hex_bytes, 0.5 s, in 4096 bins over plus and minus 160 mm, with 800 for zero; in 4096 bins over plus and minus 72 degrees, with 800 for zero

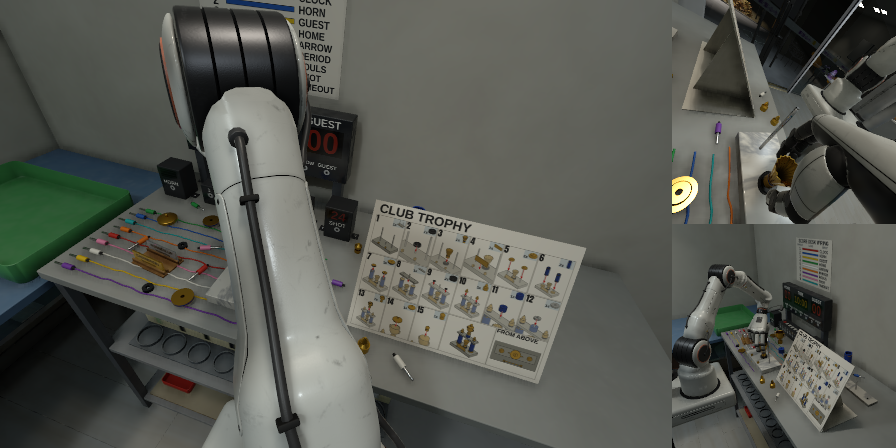R -116 533 497, 1 100 -2, 56 -2 -83, 54, tips 22 29 176, 34 104 178, 9 105 178, -14 59 83, -31 58 75. Base. Camera 634, 5 62 78, 100 -8 0

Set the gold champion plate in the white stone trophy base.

8077F878980080080085E8008008008008008008007EC8008027EA82C8077F3845800800800
